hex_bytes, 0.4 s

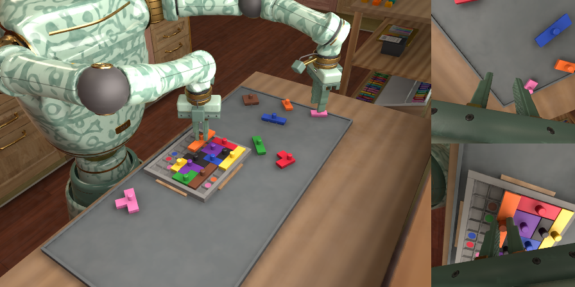R -60 631 833, 0 100 0, 100 0 -7, 12. L 270 575 897, -1 100 0, -18 -1 98, 34. Base. Camera 1491, -2 62 78, 100 3 0

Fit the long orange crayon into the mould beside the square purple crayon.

7EF7FC894800800800E9C800800800800800800AFC800800800
